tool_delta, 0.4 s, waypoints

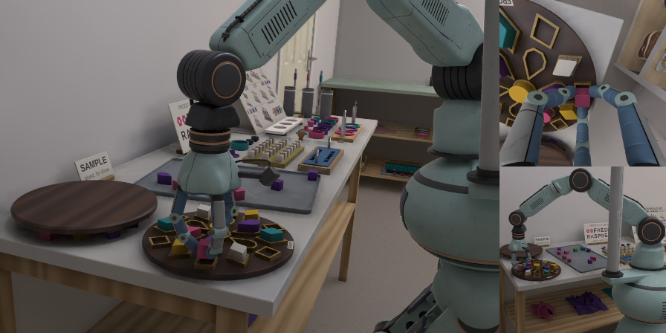R -48 316 673, 1 100 0, -60 0 -80, 23, tips 0 -20 146, 17 9 147, -17 10 146. Base. Camera 365, 1 27 96, 100 -5 0

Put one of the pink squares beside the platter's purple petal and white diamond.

R500499511500500501485t500505498i493496497m506497497 B500500500
